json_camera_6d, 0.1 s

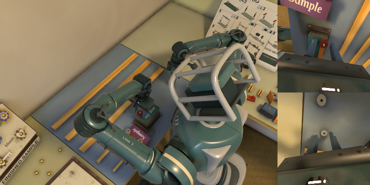R 181 -69 1340, -4 60 80, -14 79 -60, 35. L 6 89 1171, -3 61 79, -80 -49 35, 40. Base. Camera 1055, 3 -61 -79
{"right": {"position": [0.181, -0.069, 1.340], "rotation": [0.989, 0.134, -0.058, -0.142, 0.786, -0.602], "gripper": 0.035}, "left": {"position": [0.006, 0.089, 1.171], "rotation": [-0.605, 0.619, -0.501, -0.796, -0.492, 0.353], "gripper": 0.040}, "base": [0.000, 0.000, 0.000]}

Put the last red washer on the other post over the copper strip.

{"right": {"position": [0.181, -0.069, 1.340], "rotation": [0.989, 0.134, -0.058, -0.142, 0.786, -0.602], "gripper": 0.035}, "left": {"position": [-0.002, 0.085, 1.150], "rotation": [-0.606, 0.619, -0.500, -0.795, -0.493, 0.354], "gripper": 0.040}, "base": [0.000, 0.000, 0.000]}
